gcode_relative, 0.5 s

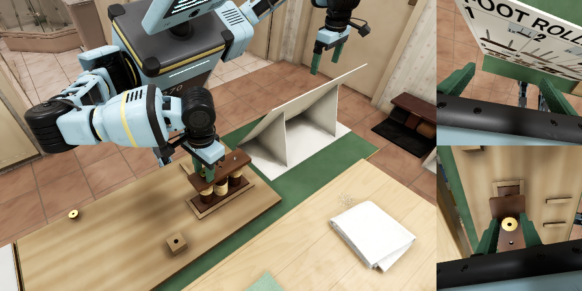R 524 -210 159, 0 0 -100, -100 -8 0, 36. L 483 343 252, 0 0 -100, 0 -100 0, 110. Base. Camera 900 -457 702, -56 44 -71, 64 77 -2

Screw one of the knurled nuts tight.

T1 G91 G1 X-0.1 Y0.1 Z0.5 A0.0 B-0.1 C59.0 S35.7
